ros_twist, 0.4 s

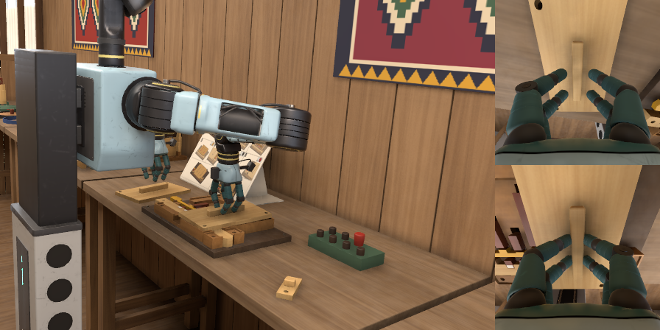R 368 -67 877, 3 3 -100, 0 -100 -3, 11, tips 19 -13 130, 19 14 130, -19 14 130, -19 -13 130. L 368 380 866, 0 0 -100, 22 -98 0, 29, tips 19 23 131, 19 -22 131, -19 -23 131, -19 23 132. Base. Camera -431 -1202 1313, 59 78 -22, 80 -59 6

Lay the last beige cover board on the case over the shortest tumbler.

right_twist: {linear: {x: 0.006, y: 0.004, z: -0.014}, angular: {x: -0.07, y: 0.07, z: 0.00}}
right_gripper: {position: 0.000}
right_thumb: {thumb_x: 0.000, thumb_y: 0.000, thumb_z: 0.000}
right_index: {index_x: 0.000, index_y: 0.000, index_z: 0.000}
right_middle: {middle_x: 0.000, middle_y: 0.000, middle_z: 0.000}
right_ring: {ring_x: 0.000, ring_y: 0.000, ring_z: 0.000}
left_twist: {linear: {x: -0.009, y: -0.002, z: -0.067}, angular: {x: 0.00, y: 0.00, z: 0.00}}
left_gripper: {position: 0.029}
left_thumb: {thumb_x: 0.000, thumb_y: 0.000, thumb_z: 0.000}
left_index: {index_x: 0.000, index_y: 0.000, index_z: 0.000}
left_middle: {middle_x: 0.000, middle_y: 0.000, middle_z: 0.000}
left_ring: {ring_x: 0.000, ring_y: 0.000, ring_z: 0.000}
cmd_vel: {linear: {x: 0.000, y: 0.000}, angular: {z: 0.000}}
